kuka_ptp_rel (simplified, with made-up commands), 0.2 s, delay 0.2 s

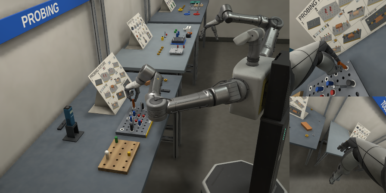R joints 9 110 19 122 99 -72 41, 509 -444 297, 0 0 -100, 100 0 0, 104, tips 9 -10 133, 25 112 135, 7 113 135, -11 113 131. L joints 63 65 -58 115 50 -88 83, 682 300 86, 0 0 -100, -93 -37 0, 3, tips 16 -36 134, 18 -63 136, 7 -48 68, -11 -47 60. Torso joints 584. Base. Camera -357 1549 1000, 53 -70 -48, -81 -58 -5

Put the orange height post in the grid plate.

L: PTP_REL {A1 -0.45, A2 -0.06, A3 -0.14, A4 -0.05, A5 -0.46, A6 0.35, A7 0.08}
L: GRIP(0.0)
